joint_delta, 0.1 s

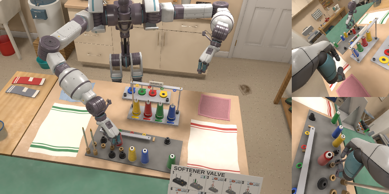R joints 106 35 -117 80 91 -38 7, 821 -145 102, -5 -13 -99, 77 63 -12, 14, tips 24 34 133, 26 82 135, 9 55 93. L joints 99 92 -78 116 105 -63 -17, 524 454 335, 0 0 -100, -77 64 0, 15, tips 24 -33 134, 26 -82 136, 8 -55 93. Torso joints 550. Base. Camera 1786 -71 1372, -71 9 -69, 12 99 1

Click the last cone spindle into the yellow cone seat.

R472490490482485529504501t500500500i500500500m500500500 L501501501501501500500500t500500500i500500500m500500500 B500500500
